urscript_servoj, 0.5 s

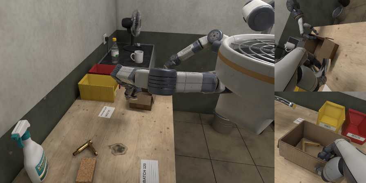R joints 104 1 -147 67 -159 -22 -52, 511 83 994, -24 30 -92, 73 69 3, 7, tips 15 37 123, 21 59 125, 4 59 125, -13 58 122, -27 58 109. L joints -30 106 13 91 145 -52 -97, 431 346 1069, 27 5 -96, -24 97 -2, 7, tips 14 -32 123, 16 -62 124, 7 -46 62, -11 -43 55, -22 -42 51. Torso joints 674. Camera -211 789 1587, 67 -52 -53, -60 -80 2
servoj([1.8165, 0.0193, -2.5669, 1.1647, -2.7699, -0.3836, -0.9162]) # right
rq_move(237) # right
set_thumb([0.015, 0.037, 0.123]) # right
set_index([0.021, 0.059, 0.125]) # right
set_middle([0.004, 0.059, 0.125]) # right
set_ring([-0.013, 0.058, 0.122]) # right
set_little([-0.027, 0.058, 0.109]) # right
servoj([-0.5288, 1.8532, 0.2307, 1.5883, 2.5308, -0.9053, -1.6881]) # left
rq_move(237) # left
set_thumb([0.014, -0.032, 0.123]) # left
set_index([0.016, -0.062, 0.124]) # left
set_middle([0.007, -0.046, 0.062]) # left
set_ring([-0.011, -0.043, 0.055]) # left
set_little([-0.022, -0.042, 0.051]) # left
set_torso([0.674])

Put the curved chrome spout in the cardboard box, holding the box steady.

servoj([1.8159, 0.0202, -2.5661, 1.1648, -2.7706, -0.3844, -0.9182]) # right
rq_move(255) # right
set_thumb([0.013, 0.051, 0.117]) # right
set_index([0.020, 0.048, 0.121]) # right
set_middle([0.004, 0.056, 0.124]) # right
set_ring([-0.013, 0.056, 0.121]) # right
servoj([-0.9909, 2.2198, 0.6096, 1.4460, 2.7142, -0.8213, -1.5577]) # left
rq_move(255) # left
set_thumb([0.020, -0.068, 0.104]) # left
set_index([0.023, -0.026, 0.104]) # left
set_ring([-0.011, -0.044, 0.055]) # left
set_little([-0.021, -0.041, 0.051]) # left
